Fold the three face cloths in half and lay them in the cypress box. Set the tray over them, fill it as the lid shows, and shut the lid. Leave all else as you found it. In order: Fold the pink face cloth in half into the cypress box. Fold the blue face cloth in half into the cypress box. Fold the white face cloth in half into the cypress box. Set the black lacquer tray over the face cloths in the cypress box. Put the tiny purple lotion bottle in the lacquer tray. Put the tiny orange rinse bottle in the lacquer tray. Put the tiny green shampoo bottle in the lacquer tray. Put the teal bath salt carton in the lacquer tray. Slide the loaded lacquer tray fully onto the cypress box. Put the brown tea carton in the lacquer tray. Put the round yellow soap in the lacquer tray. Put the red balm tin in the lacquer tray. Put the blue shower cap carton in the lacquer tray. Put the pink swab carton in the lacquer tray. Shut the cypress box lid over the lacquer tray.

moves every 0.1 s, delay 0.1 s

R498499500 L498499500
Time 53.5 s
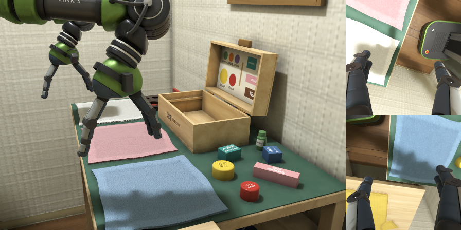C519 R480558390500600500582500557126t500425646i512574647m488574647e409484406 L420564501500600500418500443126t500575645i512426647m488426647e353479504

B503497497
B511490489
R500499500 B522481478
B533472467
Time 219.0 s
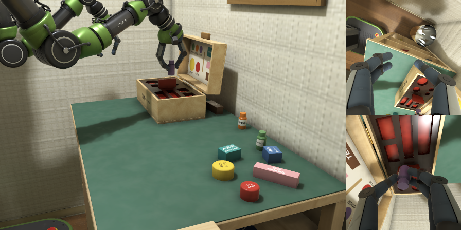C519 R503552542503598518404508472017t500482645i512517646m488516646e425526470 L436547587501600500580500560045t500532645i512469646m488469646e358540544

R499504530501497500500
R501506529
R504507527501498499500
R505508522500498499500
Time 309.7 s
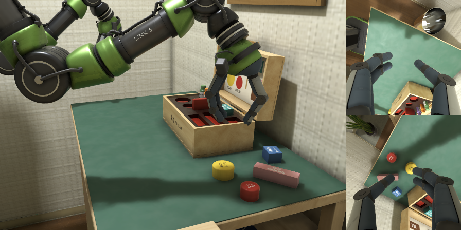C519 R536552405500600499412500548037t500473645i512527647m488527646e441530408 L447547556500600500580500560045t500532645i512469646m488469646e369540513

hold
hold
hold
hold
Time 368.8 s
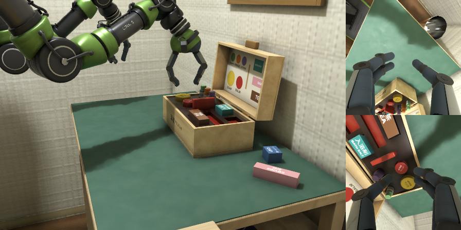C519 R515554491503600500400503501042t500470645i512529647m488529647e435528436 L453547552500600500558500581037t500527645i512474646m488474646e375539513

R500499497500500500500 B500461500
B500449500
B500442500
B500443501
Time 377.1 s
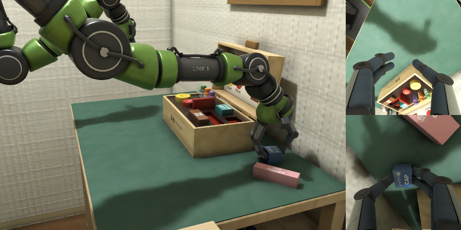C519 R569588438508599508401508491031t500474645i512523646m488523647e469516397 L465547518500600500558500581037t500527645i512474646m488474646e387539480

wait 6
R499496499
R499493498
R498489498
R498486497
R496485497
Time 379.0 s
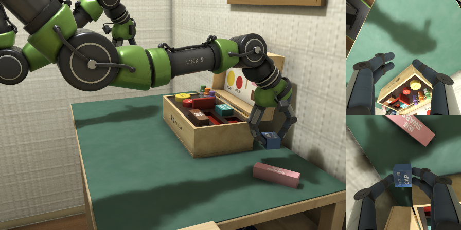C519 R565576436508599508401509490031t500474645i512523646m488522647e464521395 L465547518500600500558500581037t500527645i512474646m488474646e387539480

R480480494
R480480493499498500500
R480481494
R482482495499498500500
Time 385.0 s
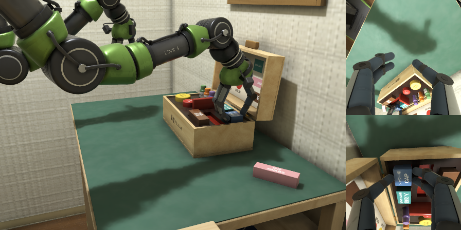C519 R547570459503599510405506469038t500471645i512527646m488526647e456524401 L465547518500600500558500581037t500527645i512474646m488474646e387539480

hold
Ri500501500
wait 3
R499498499
R499495499
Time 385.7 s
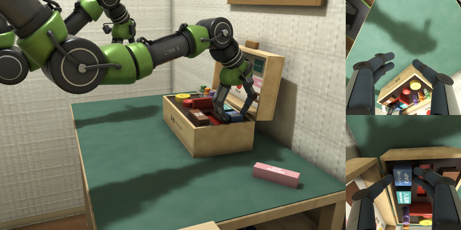C519 R547570459503599510405506469041t500470645i512529646m488529647e456524401 L465547518500600500558500581037t500527645i512474646m488474646e387539480

R499491499
R499487499
R499484499500501500500
R497483498500503500500
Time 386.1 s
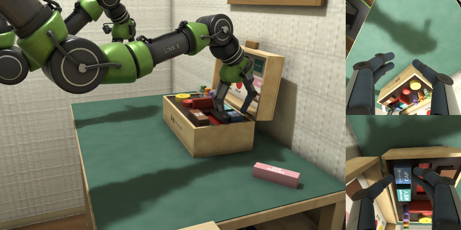C519 R546567459503599510405506469041t500470645i512529646m488529647e456524401 L465547518500600500558500581037t500527645i512474646m488474646e387539480

R496483497500504499500
R495483496500504499500
R495485495500504499500
R495486496
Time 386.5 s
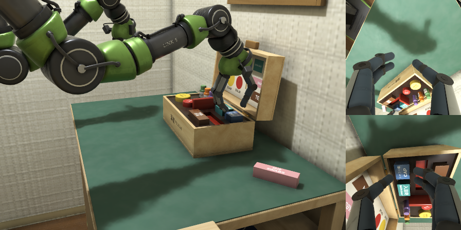C519 R546562459504599510404506472041t500470645i512529646m488529647e456524401 L465547518500600500558500581037t500527645i512474646m488474646e387539480

R495490496501503499500
hold
R498497498500501500500
R499498499
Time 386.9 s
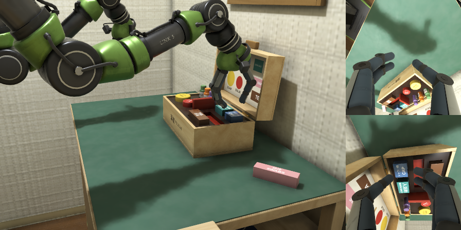C519 R545559458505599510403507475041t500470645i512529646m488529647e454525401 L465547518500600500558500581037t500527645i512474646m488474646e387539480

hold
hold
R499499496501501500500t500495500i500505500m500504499
R498499492501503500500t500487500i500513500m500512499
R498499488501505500500t500479500i500521500m500520500
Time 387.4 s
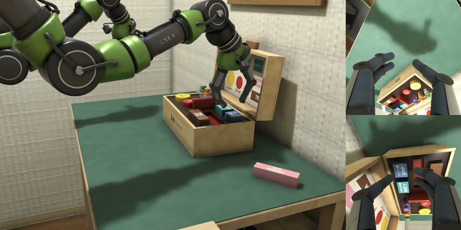C519 R544559457504599510403507475046t500468645i512531646m488531647e454525400 L465547518500600500558500581037t500527645i512474646m488474646e387539480

R498499485501506501500t500475500i500525500m500525500
R498499482501507501500t500475500i500525500m500525500
R498500480501508501500
R498500479501509501500
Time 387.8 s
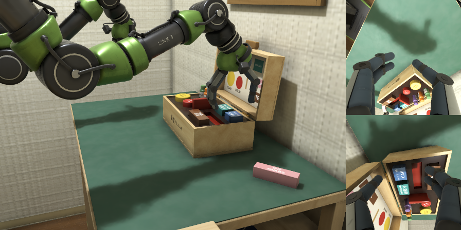C519 R544559453504599511402506482102t500439646i512559647m488559647e453526398 L465547518500600500558500581037t500527645i512474646m488474646e387539480

R499499478501509501500
R500500477501510501500t500497500
R500500476501510501500t500499500m500501500
R501500475501511501500
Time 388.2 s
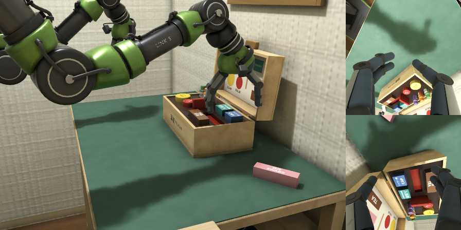C519 R544559447504599512401506490113t500434645i512564647m488564647e452528396 L465547518500600500558500581037t500527645i512474646m488474646e387539480

R502499475502512501500
R504500475502512501500
R505500474502512501500
R507501474501512501500
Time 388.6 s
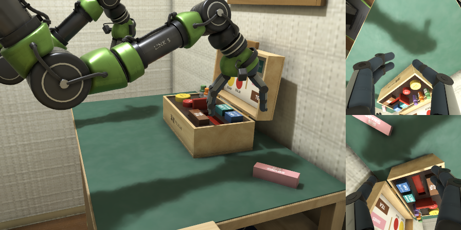C519 R545559440505599513400505502113t500434645i512564647m488565647e451529393 L465547518500600500558500581037t500527645i512474646m488474646e387539480

R509502474501512501500
R510504475502513501500
R512506475502513500500
R513507475502513500500
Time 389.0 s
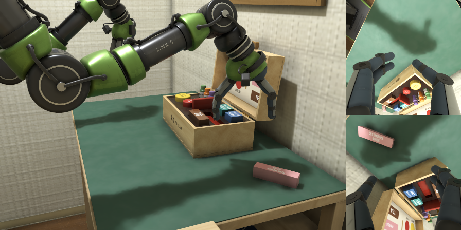C519 R547560432505599514401503515113t500434645i512564647m488565647e452529391 L465547518500600500558500581037t500527645i512474646m488474646e387539480

R514509475501513500500
R514511476501513500500
R515512477501513500500
R514513479501512500500
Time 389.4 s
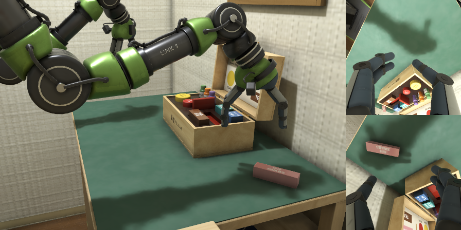C519 R552563424507599515404503529113t500434645i512564647m488565647e453529389 L465547518500600500558500581037t500527645i512474646m488474646e387539480

R514513480501512499500
R513514482501511499500
R512514485502511499500
R511513486501510500500
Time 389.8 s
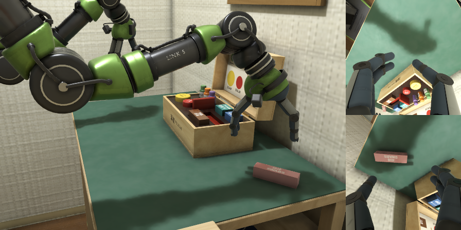C519 R556567418509598515409502541113t500434645i512564647m488565647e455528388 L465547518500600500558500581037t500527645i512474646m488474646e387539480

R509513488501508500500
R508513490501506500500
R507514492500505500500
R507514494500504500500
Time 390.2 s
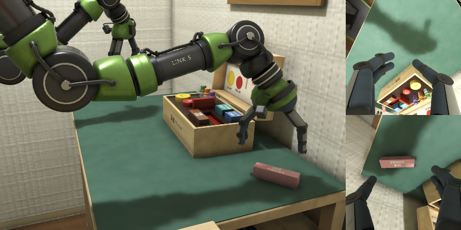C519 R560572414511598516413502549113t500434645i512564647m488565647e457527387 L465547518500600500558500581037t500527645i512474646m488474646e387539480

R506513495500503500500
R505513495500503500500
R504511496
R503507497500502499500
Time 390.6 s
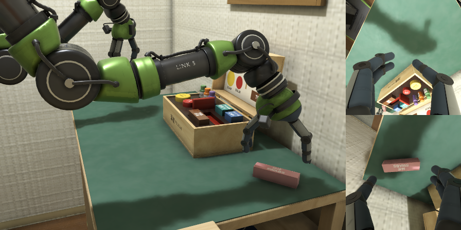C519 R562576413511598515415501553113t500434646i512564647m488565647e458526387 L465547518500600500558500581037t500527645i512474646m488474646e387539480

hold
hold
hold
hold
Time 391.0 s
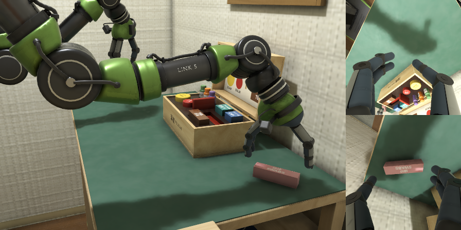C519 R563578412512598515416502554113t500434645i512564647m488565647e459526387 L465547518500600500558500581037t500527645i512474646m488474646e387539480

hold
hold
R499499501
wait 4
R499501500
R499504500
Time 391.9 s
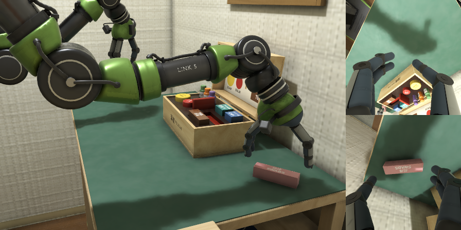C519 R563578412512598515416502554113t500434645i512564647m488565647e459526387 L465547518500600500558500581037t500527645i512474646m488474646e387539480

R499507501
R500509501
R500510501
R500511500
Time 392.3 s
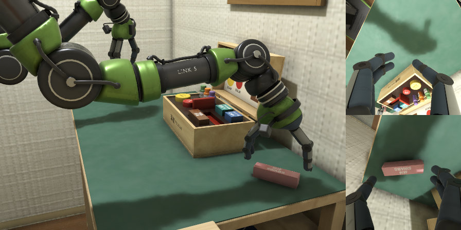C519 R563580413512598515416502554113t500434645i512564647m488565647e459526387 L465547518500600500558500581037t500527645i512474646m488474646e387539480

R499512500500499500500
R499512499
R499512499
R499511499
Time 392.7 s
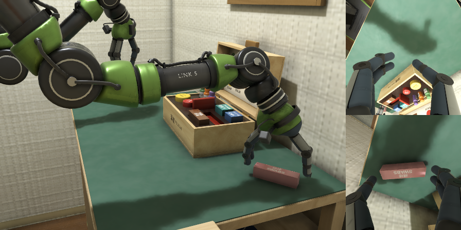C519 R563584413512598515416502554113t500434645i512564647m488565647e459526387 L465547518500600500558500581037t500527645i512474646m488474646e387539480

R499510500
R499508500
hold
hold
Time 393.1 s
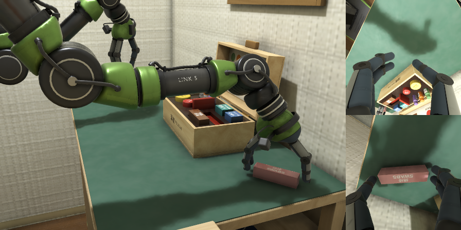C519 R563588413512598515416502554113t500434645i512564647m488565647e460526387 L465547518500600500558500581037t500527645i512474646m488474646e387539480

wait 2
Rt500505500i500496500m500495500
hold
Rt500505500i500496500m500495500
Rt500505500i500496500m500495500
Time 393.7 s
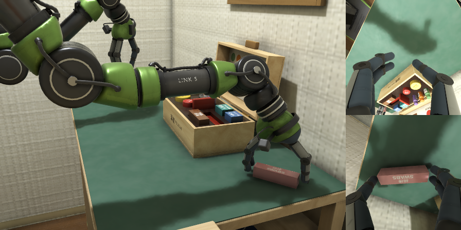C519 R563588413512598515416502554107t500438646i512562647m488561647e460525387 L465547518500600500558500581037t500527645i512474646m488474646e387539480

Rt500505500i500496500m500495500
Rt500505500i500496500m500495500
Rt500502500i500496500m500499500
Rt500499500i500501500
Rt500504500i500498500m500497500
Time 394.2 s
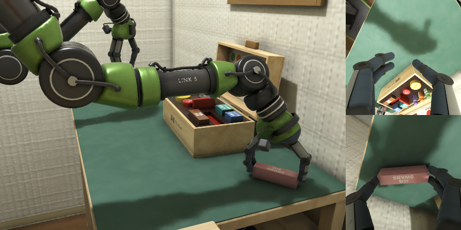C519 R563588413512598515416502554098t500442645i512557647m488557646e460526387 L465547518500600500558500581037t500527645i512474646m488474646e387539480

Rt500508501i500496501m500494501
Rt500511501i500493501m500492501
Ri500493501m500492501
Ri500492501m500491501
hold
hold
Rt500509501
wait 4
R499496500
R499493500
